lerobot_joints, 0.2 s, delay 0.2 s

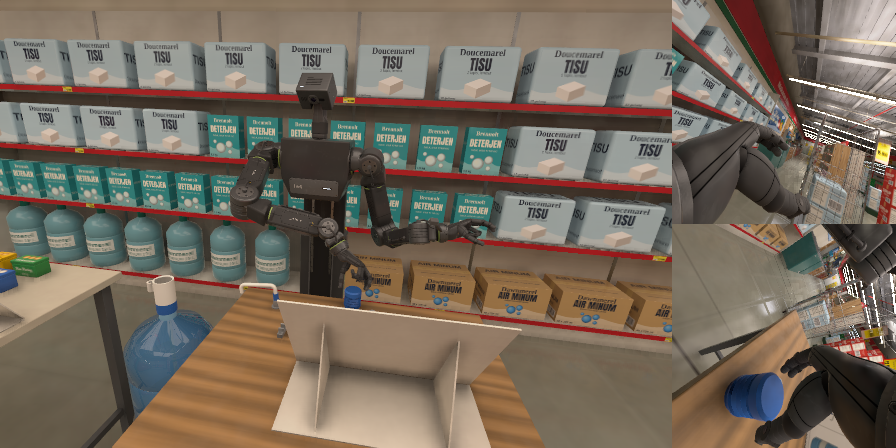R joints 66 -1 -103 91 36 -43 7, 393 212 81, 42 4 -91, -11 99 0, 69, tips 13 -2 104, 19 78 105, 5 81 105, -8 34 55, -18 33 50. L joints -13 12 33 121 -70 -66 128, 308 602 271, 52 84 -17, 70 -53 -48, 60, tips 13 -3 105, 20 -76 105, 6 -76 106, -8 -34 55, -17 -32 50. Torso joints 784. Base. Camera 1291 301 574, -94 -16 -30, -19 98 5
{"right_j1.pos": 66.5, "right_j2.pos": -1.0, "right_j3.pos": -103.0, "right_j4.pos": 90.9, "right_j5.pos": 36.1, "right_j6.pos": -43.5, "right_j7.pos": 7.5, "right_grip.pos": 85, "right_thumb_x.pos": 13.1, "right_thumb_y.pos": -1.6, "right_thumb_z.pos": 104.3, "right_index_x.pos": 19.5, "right_index_y.pos": 78.3, "right_index_z.pos": 105.5, "right_middle_x.pos": 5.4, "right_middle_y.pos": 81.5, "right_middle_z.pos": 105.2, "right_ring_x.pos": -8.2, "right_ring_y.pos": 33.9, "right_ring_z.pos": 55.4, "right_little_x.pos": -17.6, "right_little_y.pos": 33.2, "right_little_z.pos": 49.8, "left_j1.pos": -13.2, "left_j2.pos": 11.7, "left_j3.pos": 33.0, "left_j4.pos": 120.9, "left_j5.pos": -70.1, "left_j6.pos": -65.9, "left_j7.pos": 127.7, "left_grip.pos": 74, "left_thumb_x.pos": 12.5, "left_thumb_y.pos": -3.3, "left_thumb_z.pos": 104.9, "left_index_x.pos": 19.7, "left_index_y.pos": -75.8, "left_index_z.pos": 105.4, "left_middle_x.pos": 5.7, "left_middle_y.pos": -75.9, "left_middle_z.pos": 105.5, "left_ring_x.pos": -8.0, "left_ring_y.pos": -33.7, "left_ring_z.pos": 55.3, "left_little_x.pos": -17.5, "left_little_y.pos": -32.4, "left_little_z.pos": 50.1, "t1.pos": 784.2, "forward.pos": 0.0, "left.pos": 0.0, "turn_left.pos": 0.0}

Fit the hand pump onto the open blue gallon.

{"right_j1.pos": 64.9, "right_j2.pos": -1.3, "right_j3.pos": -104.6, "right_j4.pos": 88.4, "right_j5.pos": 34.2, "right_j6.pos": -41.1, "right_j7.pos": 7.9, "right_grip.pos": 67, "right_thumb_x.pos": 13.0, "right_thumb_y.pos": 6.8, "right_thumb_z.pos": 104.2, "right_index_x.pos": 19.5, "right_index_y.pos": 73.2, "right_index_z.pos": 105.4, "right_middle_x.pos": 5.4, "right_middle_y.pos": 73.7, "right_middle_z.pos": 105.2, "right_ring_x.pos": -8.3, "right_ring_y.pos": 33.9, "right_ring_z.pos": 54.8, "right_little_x.pos": -18.3, "right_little_y.pos": 33.2, "right_little_z.pos": 49.9, "left_j1.pos": -13.2, "left_j2.pos": 11.7, "left_j3.pos": 33.0, "left_j4.pos": 120.9, "left_j5.pos": -70.1, "left_j6.pos": -65.9, "left_j7.pos": 127.7, "left_grip.pos": 75, "left_thumb_x.pos": 12.6, "left_thumb_y.pos": -3.3, "left_thumb_z.pos": 104.9, "left_index_x.pos": 20.0, "left_index_y.pos": -75.4, "left_index_z.pos": 105.5, "left_middle_x.pos": 5.6, "left_middle_y.pos": -75.0, "left_middle_z.pos": 105.9, "left_ring_x.pos": -8.1, "left_ring_y.pos": -33.7, "left_ring_z.pos": 55.4, "left_little_x.pos": -17.9, "left_little_y.pos": -33.1, "left_little_z.pos": 49.6, "t1.pos": 783.9, "forward.pos": 0.0, "left.pos": -0.1, "turn_left.pos": 0.0}
